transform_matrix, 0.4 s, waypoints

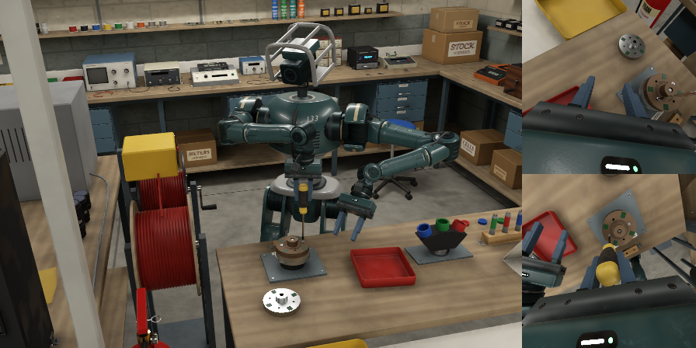R 457 111 255, 0 0 -100, 20 -98 0, 29. L 487 250 159, 67 -23 -71, -32 -95 0, 50. Base. Camera 1789 441 962, -86 -30 -42, -32 95 -3
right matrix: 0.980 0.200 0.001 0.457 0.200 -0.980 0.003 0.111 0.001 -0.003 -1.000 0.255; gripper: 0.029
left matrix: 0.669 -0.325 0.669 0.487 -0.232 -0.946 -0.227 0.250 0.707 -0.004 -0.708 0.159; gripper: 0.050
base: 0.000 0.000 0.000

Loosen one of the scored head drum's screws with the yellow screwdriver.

right matrix: 0.734 -0.679 -0.002 0.457 -0.679 -0.734 0.004 0.109 -0.004 -0.002 -1.000 0.255; gripper: 0.000
left matrix: 0.669 -0.325 0.669 0.487 -0.232 -0.946 -0.227 0.250 0.707 -0.003 -0.708 0.159
